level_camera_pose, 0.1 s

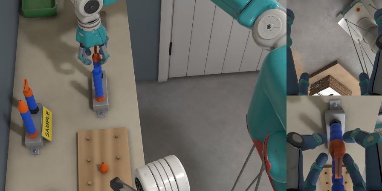R -140 990 857, 2 100 -2, 76 -3 -65, 35, tips 0 -23 122, 26 0 123, 0 25 123, -23 0 123. L 28 858 304, 0 100 0, -25 0 97, 126, tips 0 73 123, 73 0 123, 0 -73 123, -73 0 123. Base. Camera 1965, 0 81 59, 100 0 0
R465747464502600498576497435035t500500500i500500500m500500500r500500500 L507714326500600500475500597126t500500500i500500500m500500500r500500500 B500500500

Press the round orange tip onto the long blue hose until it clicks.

R465747464502600498576497435041t500498500i501500500m500502500r497500500
